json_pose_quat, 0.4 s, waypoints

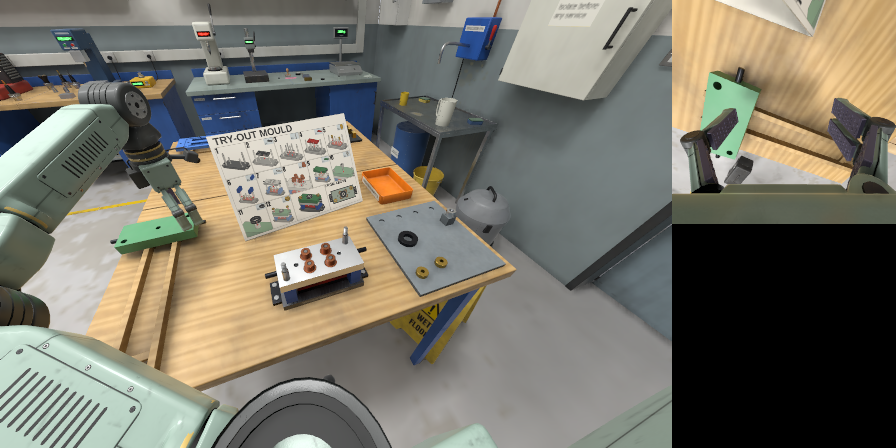R 764 188 139, 0 -1 -100, -90 -44 1, 110. Base. Camera 234 -28 496, 69 -24 -68, -33 -94 0
{"arm": {"position": [0.764, 0.188, 0.139], "rotation": [0.006, 0.847, -0.531, 0.001], "gripper": 0.110}, "base": [0.000, 0.000, 0.000]}

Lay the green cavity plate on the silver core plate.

{"arm": {"position": [0.845, 0.302, 0.081], "rotation": [0.000, 0.718, -0.696, 0.000]}}
